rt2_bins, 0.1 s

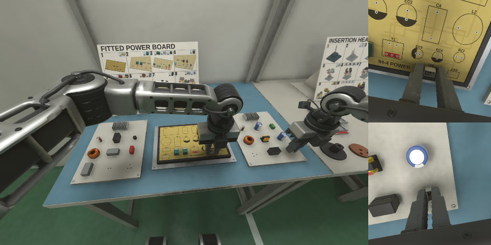R 366 -399 28, 0 0 -100, 7 -100 0, 8. L 364 -109 39, 0 0 -100, 6 -100 0, 20. Base. Head -2 46. Camera 120 -3 430, 70 -3 -72, -4 -100 0

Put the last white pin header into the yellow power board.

0 128 128 130 128 128 128 254 128 128 128 128 128 128 186 128 128 128 128 128
